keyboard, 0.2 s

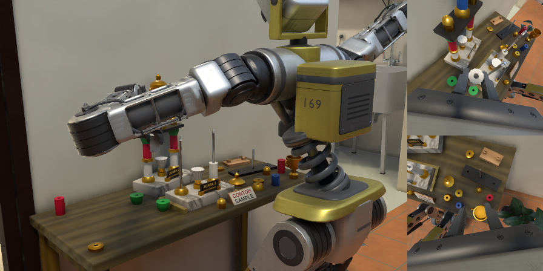R 294 326 1520, -40 91 14, 33 0 94, 40. L -146 320 1266, 23 71 67, 94 0 -33, 27. Base. Camera 532, 0 24 97, 100 1 0

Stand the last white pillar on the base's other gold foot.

L> d28 r30 w9 x27
